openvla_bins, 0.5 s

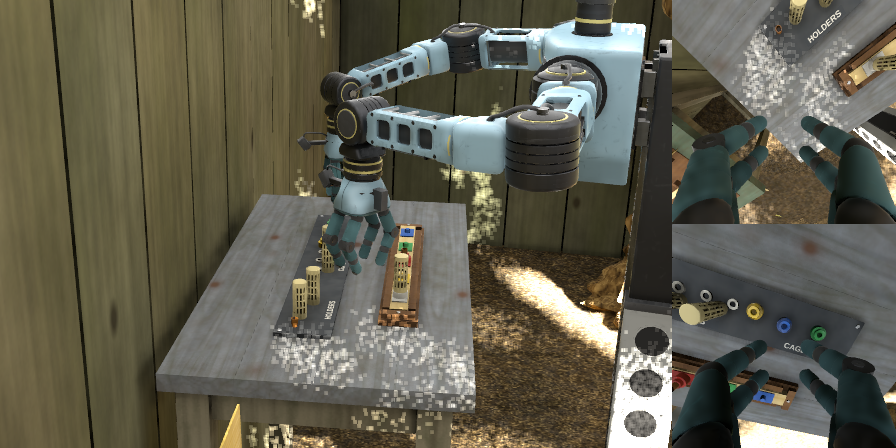R 10 -67 1981, 0 94 35, -20 -34 92, 34, tips 19 -25 131, 19 25 131, -19 25 131, -19 -25 131. L 38 53 1458, -1 94 35, 74 -23 64, 34, tips 19 25 131, 19 -25 131, -19 -25 131, -19 25 131. Base. Camera 734, 1 -94 -35

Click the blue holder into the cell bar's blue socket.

127 158 139 128 128 129 77 128 128 128 128 128 128 128 128 128 128 128 128 128 128 128 128 128 128 78 128 128 128 128 128 128 128 128 128 128 128 128 128 128 128
